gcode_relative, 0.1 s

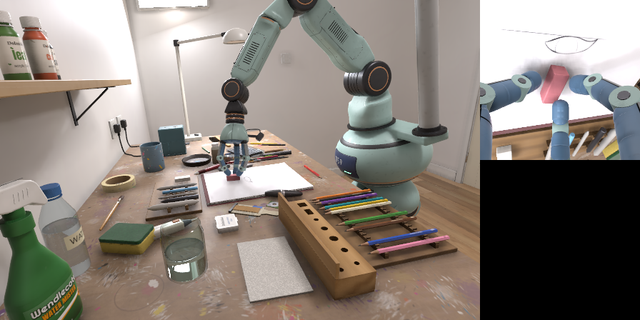R 485 116 38, 15 31 -94, 30 89 34, 27, tips 0 -28 147, 17 9 148, -15 9 147. Base. Camera 591 906 328, -15 -94 -30, -98 18 -7

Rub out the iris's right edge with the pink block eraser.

G91 G1 X0.5 Y0.6 Z5.9 A-0.8 B0.6 C-0.5 S26.9
